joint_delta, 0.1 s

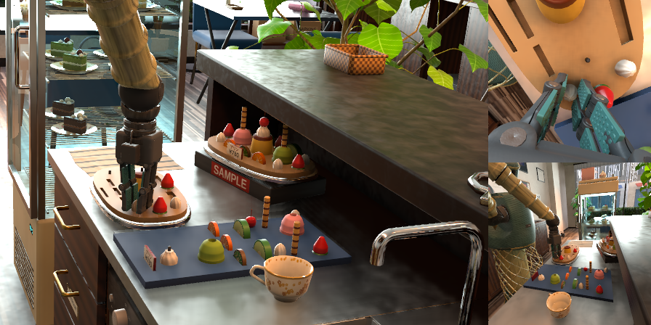R joints 131 30 33 125 -73 -45 9, 595 -149 51, 0 0 -100, 87 -50 0, 19. Torso joints 582. Base. Camera 466 -1687 657, 21 93 -31, 98 -19 8

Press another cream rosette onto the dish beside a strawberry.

R501502501500501499498515 B500500500
